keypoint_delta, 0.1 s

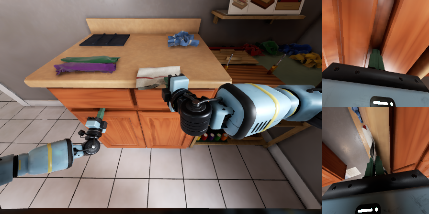R 24 245 350, -27 18 95, 0 98 -18, 4. L -334 468 395, 1 -19 98, -2 -98 -19, 0. Base. Head 0 49. Camera 1157, 0 75 66, 100 0 0

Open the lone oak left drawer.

R500500500500495500500504499 L500496501500499499500499499 B500500500 E501500
